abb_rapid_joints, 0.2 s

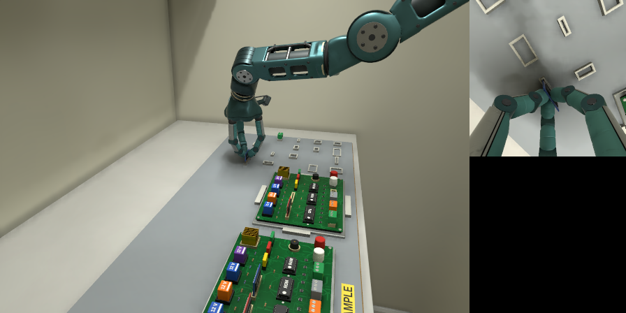R joints -17 46 37 -35 -64 -118, 625 108 41, -6 -3 -100, -82 58 3, 2, tips 0 -7 152, 11 6 153, -6 4 152. Torso joints 751. Base. Camera 77 787 388, 60 -70 -38, -76 -65 0
MoveAbsJ [-17.2,45.8,36.8,-35.2,-63.8,-118.2], vmax, fine, tool0;
g_MoveTo 1.7;
Set_thumb [0.0,-7.3,151.9];
Set_index [10.9,6.3,152.6];
Set_middle [-6.5,3.7,152.0];
Set_torso [750.9];
Set_base [0.0,0.0,0.0];

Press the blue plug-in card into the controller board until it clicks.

MoveAbsJ [-17.7,42.7,48.3,-33.3,-71.0,-123.0], vmax, fine, tool0;
g_MoveTo 0.0;
Set_thumb [0.0,2.3,146.1];
Set_index [-3.5,-2.4,143.9];
Set_middle [6.4,-3.6,143.9];
Set_base [-0.1,0.0,0.0];
